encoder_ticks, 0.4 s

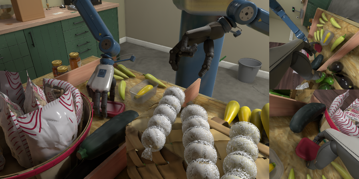R joints -1 81 -48 118 5 -42 87, 488 -499 877, 0 -1 -100, 98 -18 0, 93, tips 21 10 177, 34 124 178, 9 124 178, -14 57 89, -30 56 80. L joints 37 24 -65 126 46 -64 -48, 484 -150 1084, 51 -27 -81, 47 88 0, 88, tips 21 -12 177, 34 -121 178, 9 -121 178, -14 -57 94, -30 -55 85. Torso joints 596. Camera 1270 -272 1467, -84 -11 -53, -11 99 -2
2042,2964,1502,3389,2105,1569,3043,93,21,10,177,34,124,178,9,124,178,-14,57,89,-30,56,80,2465,2327,1307,3487,2575,1322,1498,88,21,-12,177,34,-121,178,9,-121,178,-14,-57,94,-30,-55,85,596

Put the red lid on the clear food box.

2042,2968,1502,3392,2106,1571,3042,78,22,22,176,33,116,178,9,118,177,-14,58,83,-30,58,76,2465,2327,1307,3487,2575,1322,1498,88,21,-12,176,34,-121,178,9,-120,178,-14,-57,94,-30,-55,85,596
